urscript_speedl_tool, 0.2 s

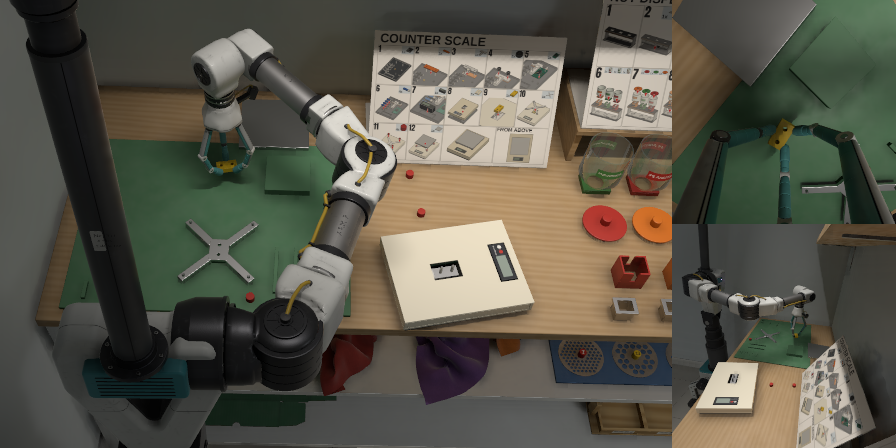R -178 1319 1110, 0 100 0, 22 0 -98, 27, tips 0 -20 201, 16 11 200, -16 11 200. Base. Camera 2161, 4 81 59, 100 -5 0

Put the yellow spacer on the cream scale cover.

speedl(in_tool([0.000, 0.003, -0.029, 0.00, 0.00, 0.00]), a=5)
rq_move(237)
set_thumb([0.000, 0.000, 0.000])
set_index([0.000, 0.000, 0.000])
set_middle([0.000, 0.000, 0.000])
set_base([0.000, 0.000, 0.00])
